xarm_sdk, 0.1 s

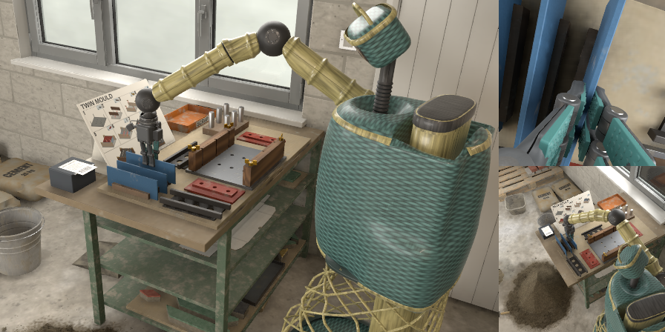R 813 200 843, 0 0 -100, 19 -98 0, 6. Base. Camera -481 1338 1654, 54 -72 -43, -79 -61 5
arm.set_servo_cartesian([812.9, 200.0, 843.4, -179.9, 0.2, 11.2])
arm.set_gripper_position(44)
base.move(0.0, 0.0, 0.0)

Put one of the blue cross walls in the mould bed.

arm.set_servo_cartesian([811.0, 196.6, 898.1, -179.9, 0.0, 11.1])
arm.set_gripper_position(0)
base.move(-0.1, 0.0, 0.0)
